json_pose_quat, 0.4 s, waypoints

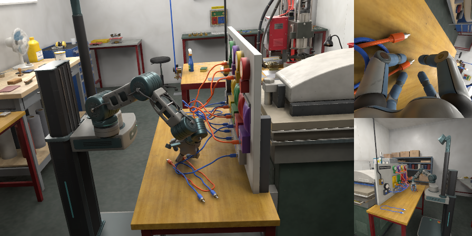R 421 -123 835, -30 65 -70, 43 75 50, 45, tips 0 -34 158, 30 0 157, 0 30 158, -33 0 158. Base. Camera 522 -1462 1522, -8 93 -36, 100 6 -7
{"arm": {"position": [0.421, -0.123, 0.835], "rotation": [0.221, -0.162, -0.908, -0.317], "gripper": 0.045, "thumb": [0.000, -0.034, 0.158], "index": [0.030, 0.000, 0.157], "middle": [0.000, 0.030, 0.158], "ring": [-0.033, 0.000, 0.158]}, "base": [0.000, 0.000, 0.000]}

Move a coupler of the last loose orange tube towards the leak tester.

{"arm": {"position": [0.420, -0.125, 0.832], "rotation": [0.226, -0.107, -0.924, -0.290], "gripper": 0.028, "thumb": [0.000, -0.029, 0.157], "index": [0.028, 0.000, 0.158], "middle": [0.000, 0.029, 0.158], "ring": [-0.029, 0.000, 0.157]}}
